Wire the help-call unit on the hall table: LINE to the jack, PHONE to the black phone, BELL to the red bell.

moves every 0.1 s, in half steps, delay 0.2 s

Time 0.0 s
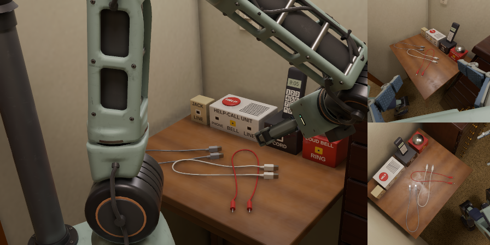C527 R550596436486557581592477533138e487508387

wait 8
Re500500490
hold
hold
hold
hold
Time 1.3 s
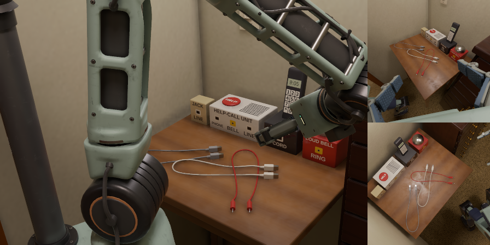C527 R550596436486557581592477533138e487508386

Re498500492
hold
hold
Re500500490
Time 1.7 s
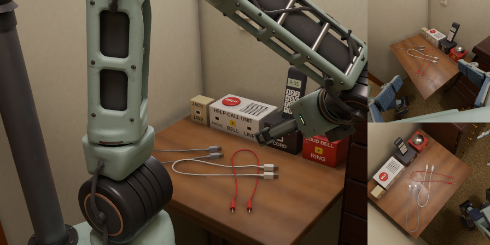C527 R550596436485557581592477533138e487508385

hold
Re498500488
hold
Re498502482
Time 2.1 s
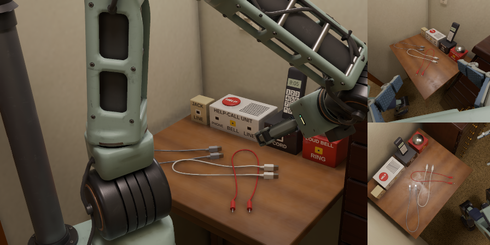C527 R550596436485557581592477533138e487508383

Re499502474
Re497502466
R500500500500500500460e499506454
R502496504500504500460e489504472
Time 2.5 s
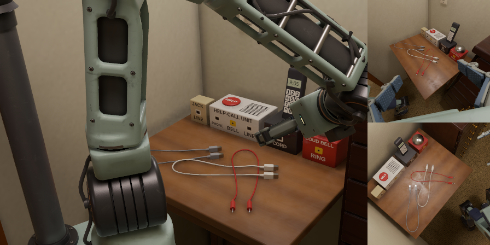C527 R550596436486557581592477533138e486508378

R504492512498512502460e478496512
R503498528494520506460e472496503
R503500544494526510460e467504457
R501498554494532510460e465510441
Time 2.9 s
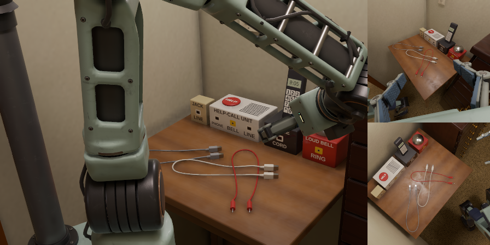C527 R550596439491559580595480525102e483508375

R498502566494534510460e469510451
R492510574494534510460e481510460
R488516578494536512460e495510466
R484520578496536512500e509506476
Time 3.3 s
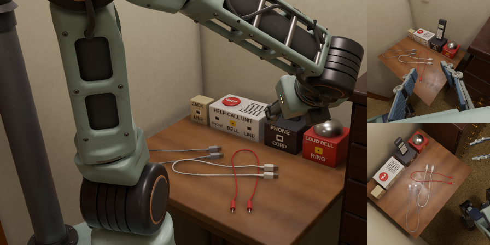C527 R550597453505562578599489503044e477510365

R480524580498536512500e518502494
R476528581498536512500e526498509
R472530581500534512500e533494525
R474528575500532512500e529492541
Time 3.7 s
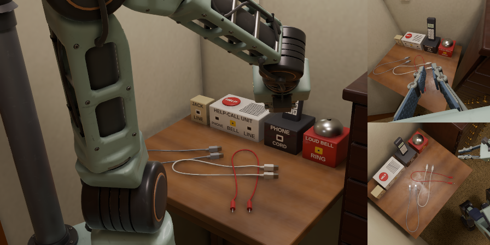C527 R546601467518565574598497479019e480510364

R477528559500526510500e523494543
R479522548502520508500
R481520542502518508500
R483516538502516506500e540502521
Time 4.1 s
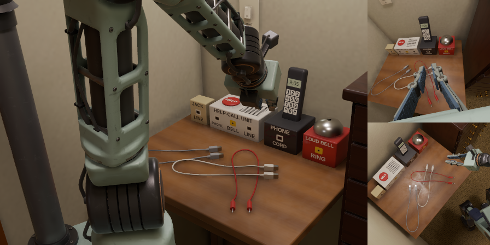C527 R541607482528567569591504459019e485509374

R485518528500514504500e550506511
R487518522500512504500
R487516524500510504500
R485514526500510504500
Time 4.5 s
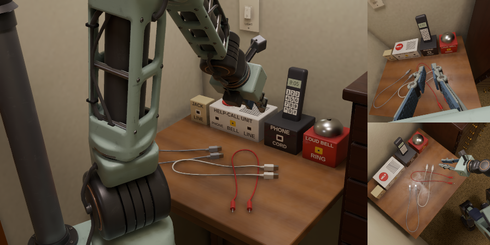C527 R537612490533568565585509447019e494509378

R485516524502510506500
R487516524502512504500
R487516524502512504500
R485514526502510504500
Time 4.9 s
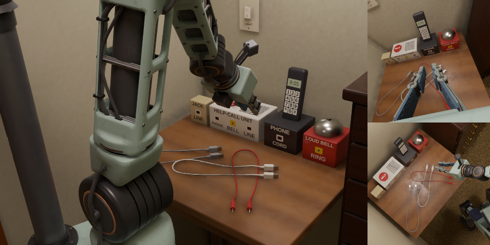C527 R534615495536569563579513441019e493509387

R485514524502510504500e527506527
R485516522502512504500e552512521
R485518524500512504500e569520522
R477528535502516506500e603538540
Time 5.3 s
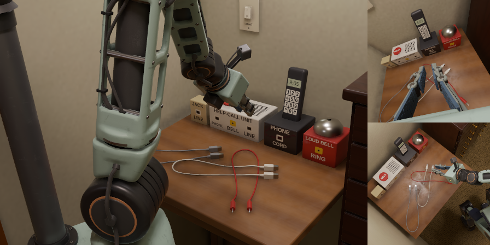C527 R532618500539569561575515435019e498510394

R465542549504524510500e626560573
R457554557506530512500e604572606
R451560559506534512500e561572625
R445560555508534510500e527570629
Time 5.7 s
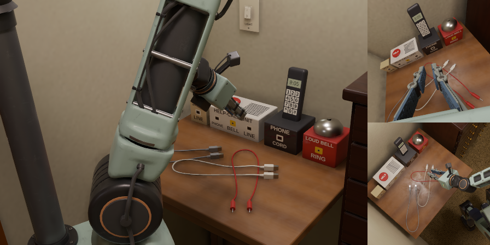C527 R526625508544570556563521425019e520521409

R443562551510534510500
R447562545510532510500
R447564541510532510500
R449564535512534508500
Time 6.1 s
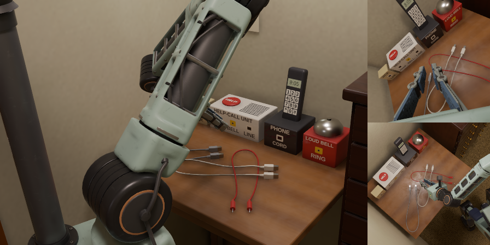C527 R515638519552571548539530413019e522537436

R451564525512534508500
R460556515512530506500
R476544505508522504500
R488528500506512502500
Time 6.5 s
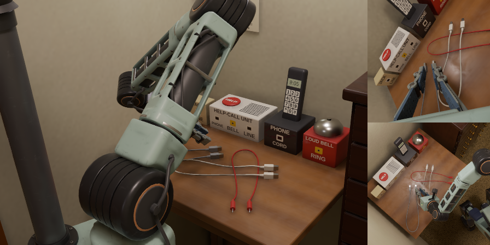C527 R503654526559570539512540409019e515551455

R496512498502504502500
hold
hold
hold
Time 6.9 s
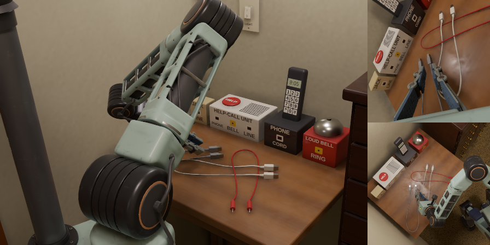C527 R502657526561570537506542410019e514555458

R502500500
R506502500
R510504500500502500500
R510504500
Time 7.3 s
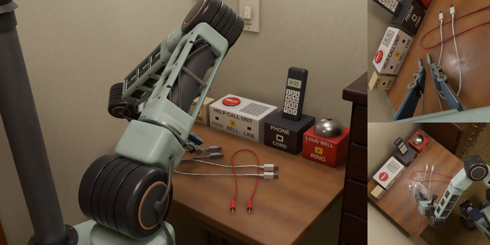C527 R502658526561570537506542409019e514554457

R510504500
R510504500500502500500
R508504500
R508504500e510508500
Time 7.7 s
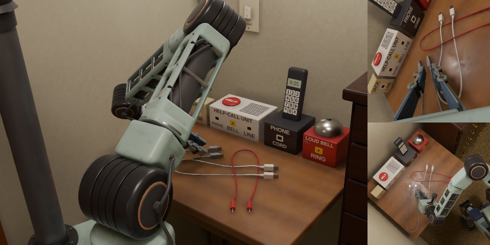C527 R504658526561570536505542409019e515555457

R510506500500502500500
R510506500
R510504502502502500500
R510504500
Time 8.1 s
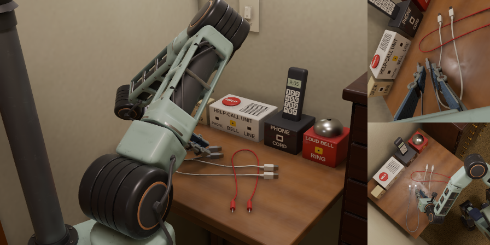C527 R506660526562571535504542409019e517556457

R510506500500502500500e510510500
R508506500e512512500
R508506500
R508506500
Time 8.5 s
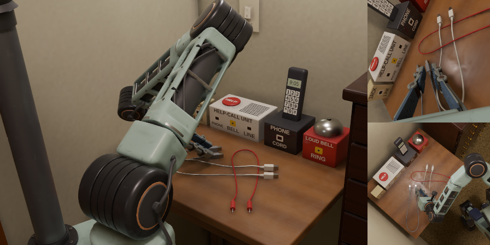C527 R508661526562570535503542409019e518558457

R508506500
R508506500
R508506502
R508508502
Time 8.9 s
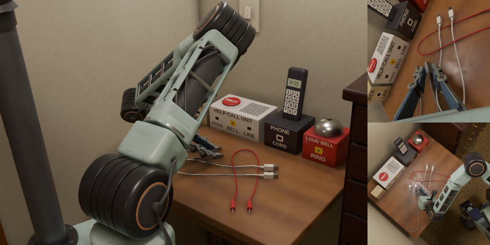C527 R510662526562570535503542409019e519559457

R506508502
R504508504
R502506504
R502506504
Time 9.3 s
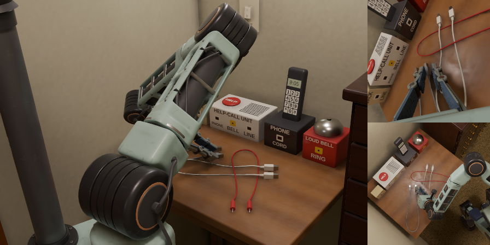C527 R512664527562570535503542409019e520560457

R502506504
R502506504
R502504504
R502506502
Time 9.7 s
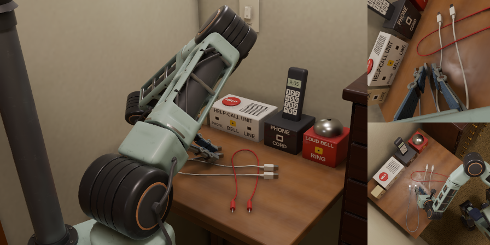C527 R512665528562570535503542409019e520561458

R500500500
R500500498
hold
hold
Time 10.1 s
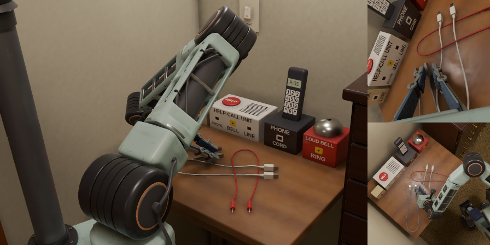C527 R512665528562570535503543410019e520561458

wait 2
R500502504
R500502508
R500504510
R500506510
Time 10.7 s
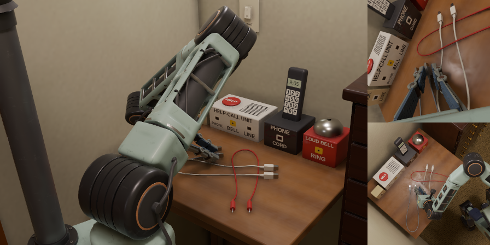C527 R512665529562570535503543410019e520561458

R500506510498500500500
R500508510494500500500
R500506508492500500500
R500506504492500500495
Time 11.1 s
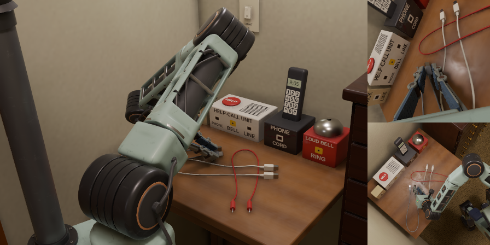C527 R512665531562571534503541409019e519562459

R500504502494500500500
hold
hold
R500500502498500500500
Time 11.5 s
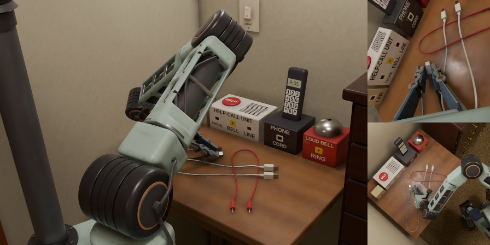C527 R512666531562572531503538407015e518563460

R500500506484500500500
R500500510470500499500
R500502514464500499500
R500504514464500499500
